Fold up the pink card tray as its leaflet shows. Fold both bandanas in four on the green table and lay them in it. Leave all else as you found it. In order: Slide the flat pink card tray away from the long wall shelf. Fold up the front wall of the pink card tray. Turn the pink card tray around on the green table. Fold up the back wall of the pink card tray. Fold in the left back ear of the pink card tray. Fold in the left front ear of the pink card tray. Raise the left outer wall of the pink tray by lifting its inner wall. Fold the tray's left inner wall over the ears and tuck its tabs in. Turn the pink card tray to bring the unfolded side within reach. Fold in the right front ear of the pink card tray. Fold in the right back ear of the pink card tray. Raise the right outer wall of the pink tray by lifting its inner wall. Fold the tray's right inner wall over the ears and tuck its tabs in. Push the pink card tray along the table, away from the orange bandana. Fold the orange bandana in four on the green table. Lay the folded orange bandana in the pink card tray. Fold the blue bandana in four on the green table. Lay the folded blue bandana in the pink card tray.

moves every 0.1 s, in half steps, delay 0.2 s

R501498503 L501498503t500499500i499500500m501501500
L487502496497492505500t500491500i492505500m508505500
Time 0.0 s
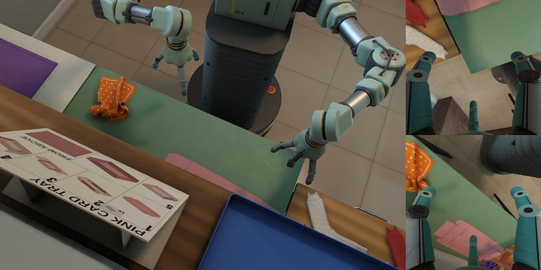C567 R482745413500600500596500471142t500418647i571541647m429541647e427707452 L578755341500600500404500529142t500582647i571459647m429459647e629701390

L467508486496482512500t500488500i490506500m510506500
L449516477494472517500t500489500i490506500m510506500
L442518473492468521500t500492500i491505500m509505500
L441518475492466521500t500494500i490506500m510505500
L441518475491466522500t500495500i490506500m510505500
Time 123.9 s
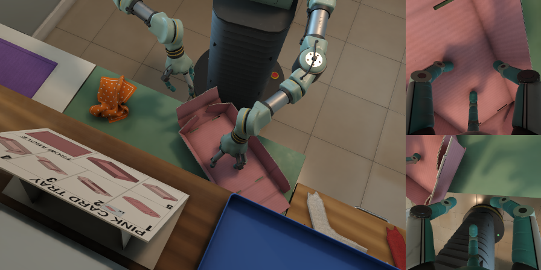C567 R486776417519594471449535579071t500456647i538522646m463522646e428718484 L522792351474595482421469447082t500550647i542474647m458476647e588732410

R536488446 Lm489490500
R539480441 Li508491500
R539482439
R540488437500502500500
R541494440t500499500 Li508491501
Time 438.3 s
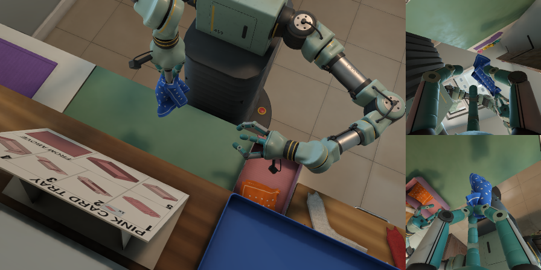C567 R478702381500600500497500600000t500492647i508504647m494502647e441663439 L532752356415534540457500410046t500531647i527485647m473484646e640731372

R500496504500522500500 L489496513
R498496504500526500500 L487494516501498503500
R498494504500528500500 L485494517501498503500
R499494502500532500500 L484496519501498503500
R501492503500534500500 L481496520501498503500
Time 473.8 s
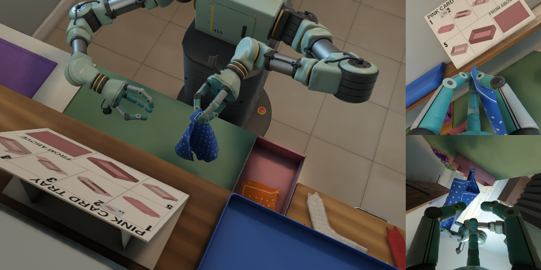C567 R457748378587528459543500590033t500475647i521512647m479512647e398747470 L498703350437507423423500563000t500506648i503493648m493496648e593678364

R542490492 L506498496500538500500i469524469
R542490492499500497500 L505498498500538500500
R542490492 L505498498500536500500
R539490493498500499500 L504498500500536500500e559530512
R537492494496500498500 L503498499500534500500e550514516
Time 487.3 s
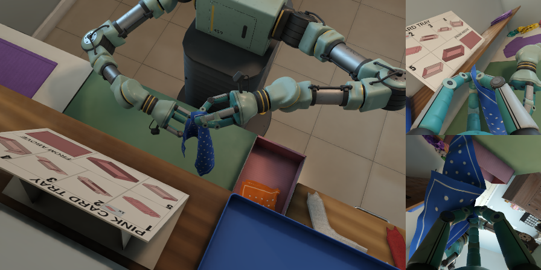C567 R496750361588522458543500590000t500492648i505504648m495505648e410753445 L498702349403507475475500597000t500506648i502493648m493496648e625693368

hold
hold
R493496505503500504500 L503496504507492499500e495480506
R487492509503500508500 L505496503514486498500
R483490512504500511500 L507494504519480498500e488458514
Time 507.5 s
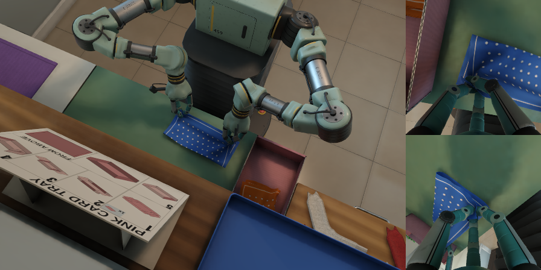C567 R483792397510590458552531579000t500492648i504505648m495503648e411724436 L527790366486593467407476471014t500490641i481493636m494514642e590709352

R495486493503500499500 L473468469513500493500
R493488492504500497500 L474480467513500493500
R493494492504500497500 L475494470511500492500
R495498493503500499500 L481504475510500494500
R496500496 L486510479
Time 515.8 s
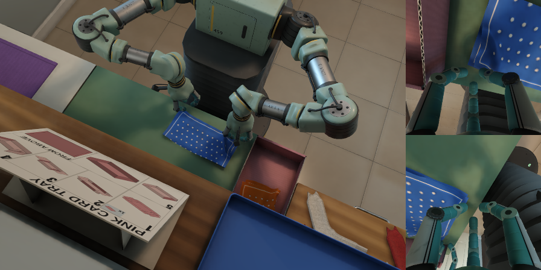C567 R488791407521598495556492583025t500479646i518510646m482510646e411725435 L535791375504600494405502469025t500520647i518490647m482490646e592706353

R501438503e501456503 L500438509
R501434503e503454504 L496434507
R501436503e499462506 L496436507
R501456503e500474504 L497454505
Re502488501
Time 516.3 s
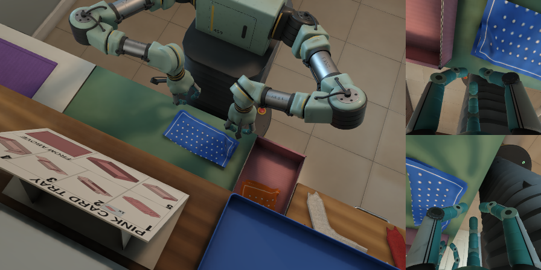C567 R488778407522597497555490583025t500479646i518510646m482510646e411717436 L536778377505600496405504469025t500520647i518490647m482490646e594696355

hold
R500498500
hold
hold
hold
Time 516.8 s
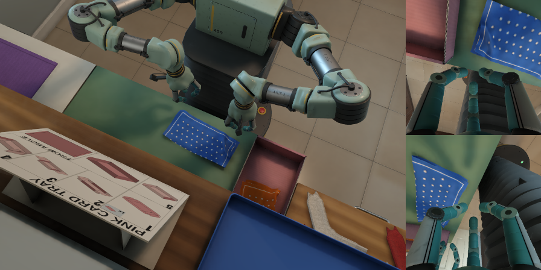C567 R488774407522597497555490583025t500479646i518510646m482510646e411713437 L535774378506600496405504469025t500520647i518490647m482490646e594692357

Re498498499 L502500501e498502495
R501500503e498496499 Le495500493
Re499492497 Le494498490
Re499492497 Le492496489
Re499490497 Le490494488
Re499488497 Le488494487
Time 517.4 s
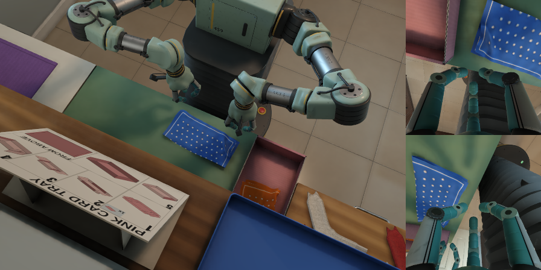C567 R488774407522597497555490583025t500479646i518510646m482510646e411712437 L536774377506600496405504469025t500520647i518490647m482490646e594692356

Re499488497 Le489494486
Re499486497 Le488494487
Re501486498 Le490494488
Re501486498 Le492496489
Re500488500 Le493496492
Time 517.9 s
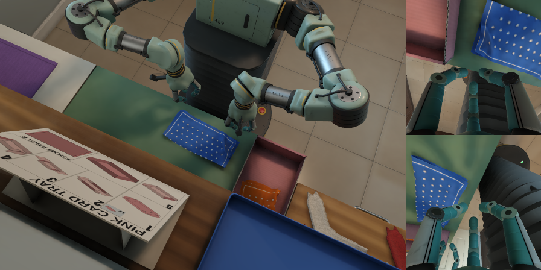C567 R488774407523597497555490583025t500479646i518510646m482510646e411709436 L536774378506600496405504469025t500520647i518490647m482490646e591689353

R502496501e500488500 L499496502e493496492
Re500490500 Le494496495
Re500490500 Le496496496
L501498503
hold
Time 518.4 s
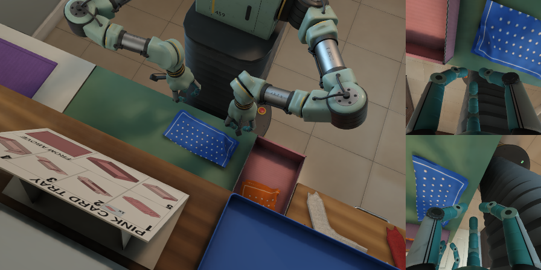C567 R489774407523597497555490583025t500479646i518510646m482510646e411706435 L535774377506600496405504469025t500520647i518490647m482490646e590688351

hold
hold
hold
R501496503498484504500t500493500i506503500m494503500 L497498501504502500500t500506500i505497500m495497500
R502496501497470505500t500485500i513508500m487507500 L494498499510504498500t500514500i512493500m488493500
R505498498495460506500t500485500i513508500m486508500 L487500498512506499500t500516500i514492500m486492500
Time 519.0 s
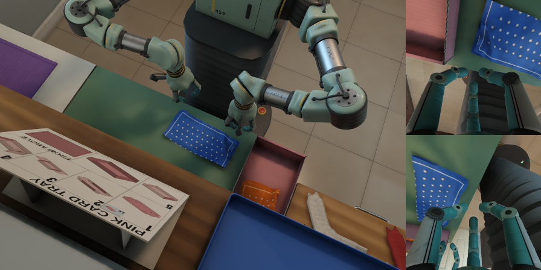C567 R489774407522597497555490583026t500479646i518510646m482511646e412705435 L535774378506600496405504469025t500521647i518490647m482490646e590687351

R508498497494458508500 L482502496512508499500
R508500497496458509500 L476504495510508498500
R511500496496458509500 L470506492511508496500
R511500496496458509500 L464508491511508496500
R513500496494458508500 L460508491512508499500
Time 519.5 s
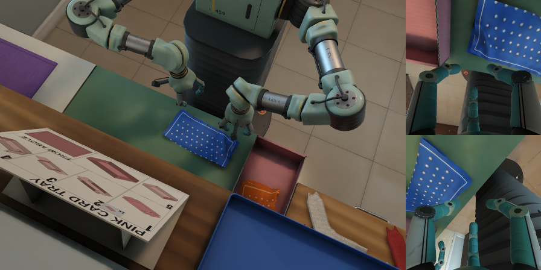C567 R489774407518598499530495595057t500463646i531518646m468518646e415702431 L532775377507600504404507474057t500537647i531482647m469482646e588689351

R516502495494458508500 L456508489512508499500
R516502495494458508500 L454510488512508499500
R517502493496458509500 L453510487510508498500
R517502493496458509500e536478469 L450512488510508498500
R519504494496458509500e538474468 L448510487510508498500
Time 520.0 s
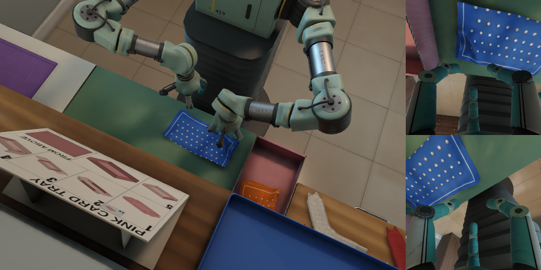C567 R493775405510599500494501600058t500463646i532518646m468519646e423697423 L522778374509599513402512481058t500537647i532481647m468482646e579694350

R520504492494458508500e537480471 L450512488512508499500
R520504492494458508500e538484472 L453512487512508499500
R520504492494458508500 L453512487512508499500
R520502492494458508500 L454508488510508498500
R521504493496458509500 L456510489510508498500
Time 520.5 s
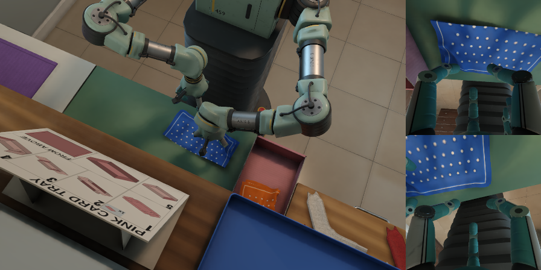C567 R497777403504600498461503592058t500463646i532518646m468519646e432692416 L511781370512597522402514489058t500537647i532481647m468482646e568699351

R521504493496458509500 L460508491510508498500
R519502494495458511500 L464506491510508498500
R517502493494458508500 L470506492510508498500
R517502493494458508500 L476504495510508498500
R517504493494458508500 L481502497512508499500e475530510
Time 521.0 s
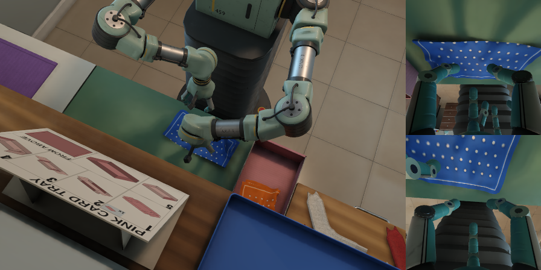C567 R501778401498600495435502576058t500463646i532518646m468519646e439689411 L502784368515595528401517496058t500537647i532481647m468482646e560703353

R519504494494458508500 L489502499512506499500e480534508
R516504495496458509500 L496504500507504499500e490532506
R515502496496458509500 L499506502
R513500497496458509500 L501514503e496530504
R510500498494458508500 L502518505e500534504
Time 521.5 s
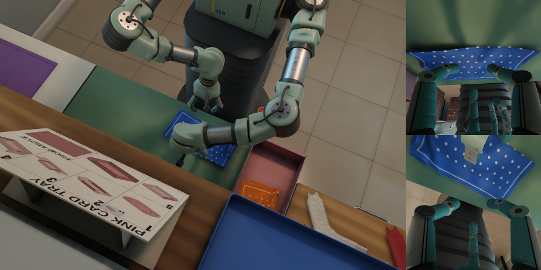C567 R504779399494599489414500550058t500463646i532518646m468519646e448685408 L498785367518592536402518503058t500537647i532481647m468482646e555709354

R510500498494458508500 L502522505
R507500499494458508500 L502522505
R506500501496458509500 L503518504
R504500502496462509500 L500512504
R504498502497474505500
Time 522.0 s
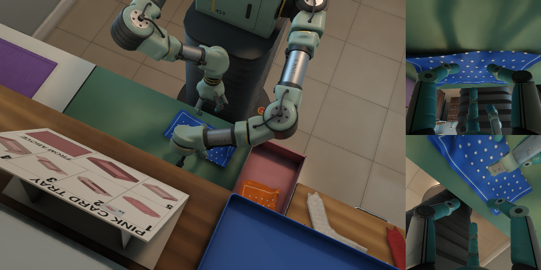C567 R507780397492598483402496519058t500463646i532518646m468519646e455682406 L498789367518592536402518503058t500537647i532481647m468482646e555715355

hold
L501498503
hold
R499498502
hold
L501500503
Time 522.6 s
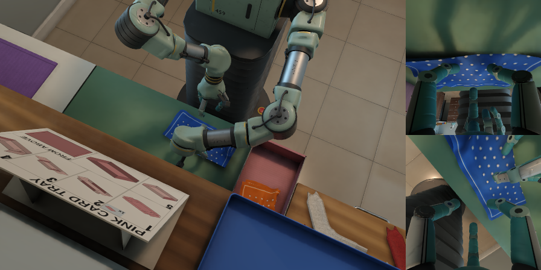C567 R507780397492598480400492501058t500463646i532518646m468519646e458679405 L498791368518592536402518503058t500537647i532481647m468482646e555716355

L501502503
L499504502
L499504502
L499504502
L501506503
L501506503
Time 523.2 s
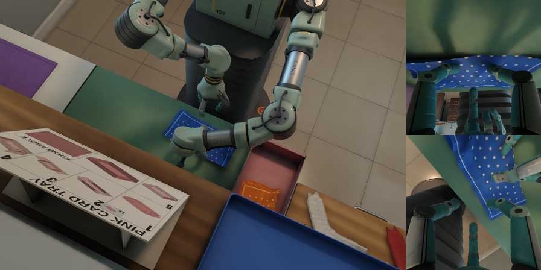C567 R507780397492598480400492501058t500463646i532518646m468519646e458679405 L498793368518592536402518503058t500537647i532481647m468482646e555717356

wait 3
Li502501501
hold
Li503502501
hold
hold
L501504503t500495500i498504500m504502500
L501504503501500498500i497503500
L499504502
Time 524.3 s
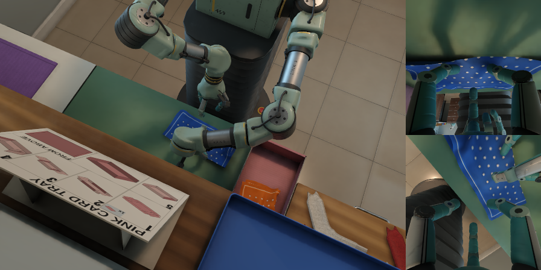C567 R507780397492598480400492501058t500463646i532518646m468519646e457679405 L498793367518592535402518503057t500537646i531481646m468482646e554718356

Lt500495500i497503500m504502500
L502504501m504502500
L502504501t500496500i498503500m504502500
L502504501t500496500i498503501m504502500
L500504500t500496500i498503501m504502500
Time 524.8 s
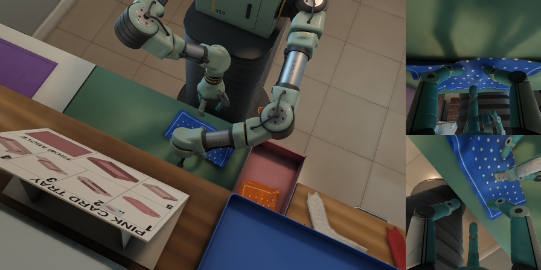C567 R507780397492598480400492501058t500463646i532518646m468519646e457679405 L498794367518592535402518503043t500529646i526484646m474485646e554718356

L500506500t500496501i498503501
Lt500496500i498503500m504502500
L501504503t500496500i498504500m504502500
L502504501t500496500i497504500m504502500
L502504501t500496500m504502500
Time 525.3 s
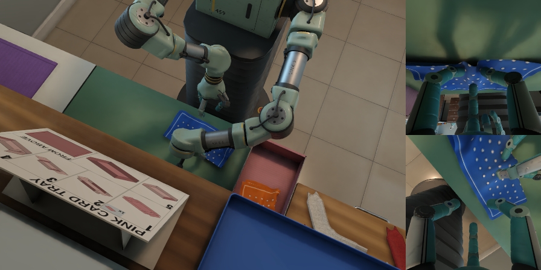C567 R507780397492598480400492501058t500463646i532518646m468519646e457679405 L497794366518592535402518503033t500523646i521486646m479487646e553718356

L500504500t500497501i498503501m504503500
L500504500t500497501i498503501m504503500
Lt500497501i498503501m504503500
L503506499t500496500i497503500m504502500
L503506499t500495500i497503500m504502500
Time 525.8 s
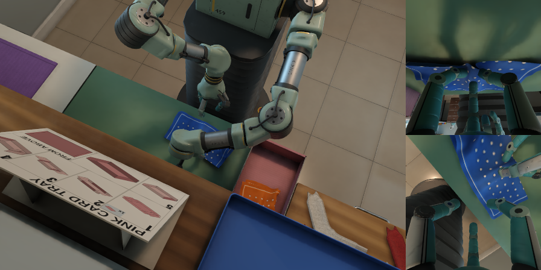C567 R507780397492598480400492501058t500463646i532518646m468519646e457679405 L497794366518592535402518503020t500517646i516489646m485491646e553719356

Lt500496500i497503500m504502500
L502504501t500496501i498503501m504503500
L502504501t500496501i498503501m505503500
L500504500t500496501i497504501m505503500
Lt500495500i497504500m505503499
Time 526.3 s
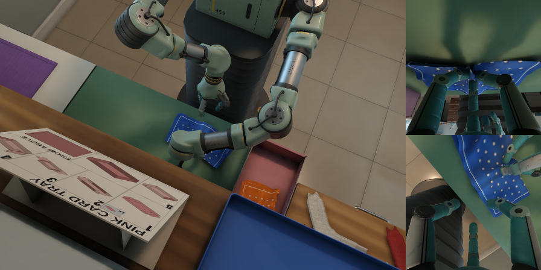C567 R507780397492598480400492501058t500463646i532518646m468519646e457679405 L497794365518592535402518503009t500510646i512491646m489493647e552719357

Lt500494500i496505500m506504499
L504506502498500499500t500499499i495505499m507505498
Li497504499m503503498
Lt500487493i487510491m515510490
Lt500478488i477516482m525515481
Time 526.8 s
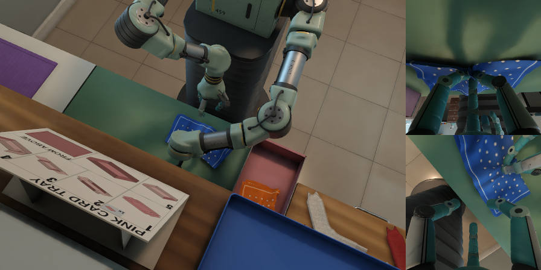C567 R507780397492598480400492501058t500463646i532518646m468519646e457679405 L496794365518592535402518503004t500508648i509492648m491494649e552719357

L504504502t500471481i469520472m533520471
Lt500472482
Lt500473482i470521473
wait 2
R501500498495500502500 L504502502505500494500
R499502493491500504500 L504502502511500492500
R499506484489500508500 L502502501516500490500e470524519
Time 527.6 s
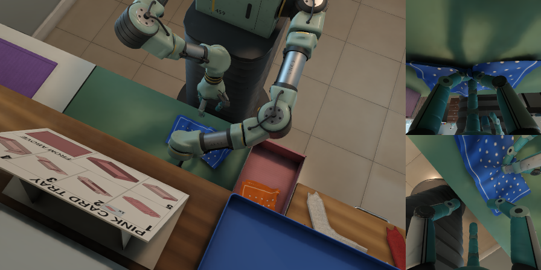C567 R507780397492598480400492501058t500463646i532518646m468519646e457679405 L496795365518592535402518503002t500506647i507492647m493494648e552719357

R498510477489500508500 L502500501516502490500
R499514470487500507500 L502498501517500488500e463528524
R499516466488500505500 L501496503517500488500
R498516463488500505500 L501496503516500490500t500475484i473520476m530519475
R496514462487500507500 L501496503515502492500t500481489i479516484m523515483
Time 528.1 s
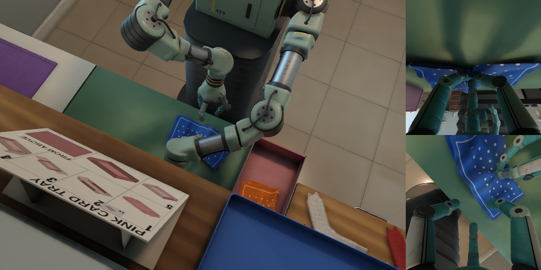C567 R507782392487595472401487502058t500463646i532518646m468519646e462680404 L497794365524586545403525505001t500506647i507492647m493494648e546722360

R499514466487500507500 L501496503510502494500t500486493i485513490m517512489
R499512470487500507500
R500510478487500507500
R500506487488500505500
Re504512497
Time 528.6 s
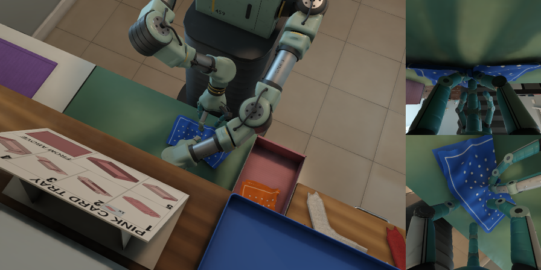C567 R506786384482591464402483504058t500463646i532518646m468519646e467683402 L497794365529579553405529508002t500506647i507492647m492494648e540725364

hold
hold
hold
L503498504
R500498500499500502500
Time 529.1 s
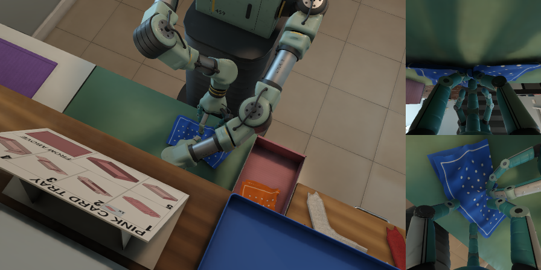C567 R506787382480589459402480505058t500463646i532518646m468519646e469685401 L497794365529580553405530509002t500506647i507492648m492494648e540725364

R500500500t500505499i494496499m506497499
R498504499499498502500t500501500i499499500m502499500
R498508499499498502500t500506499i492495498m508495498e496516498
R496512498498498504500t500499501i502501501m499501501e490524497
R496512498m498501501e487530498
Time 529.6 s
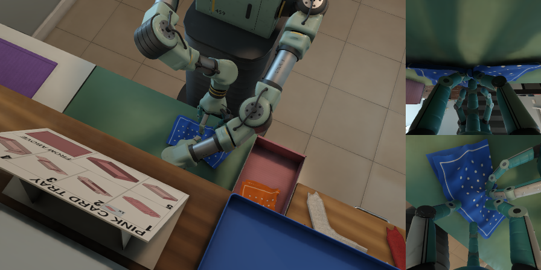C567 R506788381480589459402480504052t500466646i529517646m471517646e470685401 L497794365529580553405530509002t500506647i507492648m492494648e540725364

R496514498496498503500e487526498
R498510499e494520499
R498508499497498501500e498512499
Re496506500
hold
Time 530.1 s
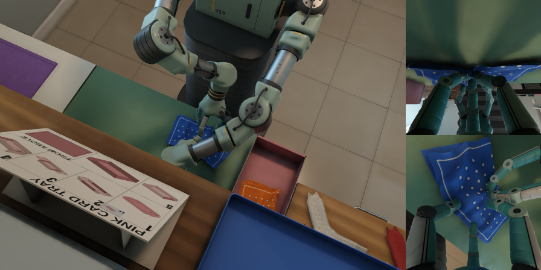C567 R505791380479588457403478503054t500465647i530517647m470518647e468690400 L497794365529580553405530509002t500506647i507492648m492494648e540725364

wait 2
R501498503
R501500503
R501502503
R501504503
R499506502
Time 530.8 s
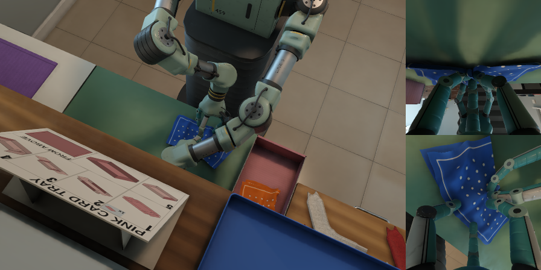C567 R505792380479587456403478503054t500465647i530517647m470518647e469691400 L497794365529580553405530509002t500506647i507492648m492494648e540725364

R499506502
R499506502
R501506503
Rt500499500
R499504502m497499501
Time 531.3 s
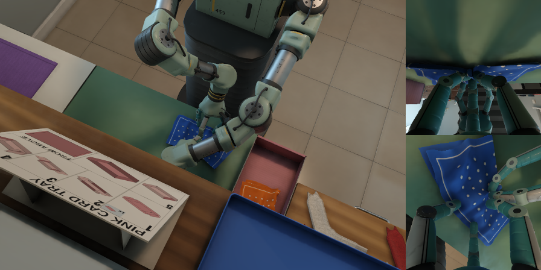C567 R505793380479587456403478503053t500465647i530517647m471518646e469692400 L497794365529580553405530508002t500506647i507492648m492494648e540725364

Rt500498500
Rm496499501
Rt500498500m495498501
Rt500498501
Rt500497501
Rm494498502
Rt500502501i496498500m500497502
R501504503498500499500t500504501i495497500m502497501
Rt500505500m503497500
R500504504499500497500t500506500i495497500m504496500
Rt500506500i495497500m503496500
R499502506498500499500t500505500i495497500
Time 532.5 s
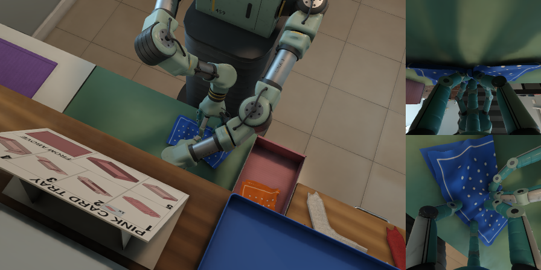C567 R506793380479587456402478503045t500469647i527515647m475517646e469692400 L497794365529580553405530509002t500506647i507492648m492494648e540725364

R502502505t500505500i495497500m502497501
R504502506t500505500i495497500m502497501
R502502505t500505500i495497500m502497501
R502504505t500505500i495497500m502496501
Rt500505500i495497499m503496500
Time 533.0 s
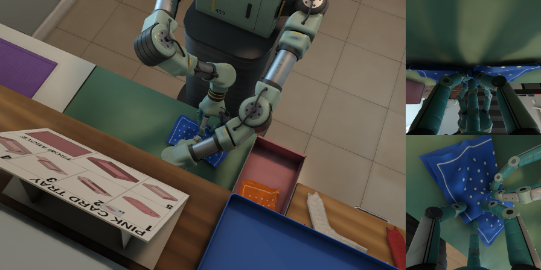C567 R506793381480587456402479503030t500477647i520511647m481513646e469693400 L497794365529580553405530509002t500506647i507492648m492494648e540725364

R502502505t500505500i495497499
R502502505t500504501i495497500m502496501
R502504505t500504500m502497501
R502504505t500504500i496498500m502497501
R501504507t500505500i495497499m503496500
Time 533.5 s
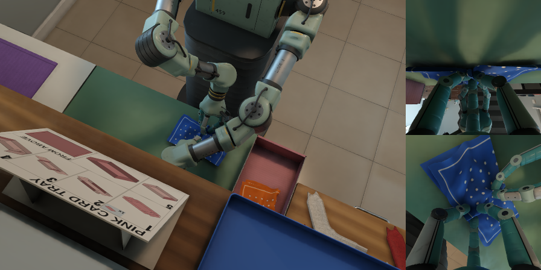C567 R506794381480587455402479503015t500485646i513508646m487510646e469693400 L497794365529580553405530509002t500506647i507492648m492494648e540725364

Ri495497499m503496500
Rt500504500i495497499
R502504505t500505500i494497499m503496500
Ri493497499m503495500
R501504507t500501499i496498498m500497499
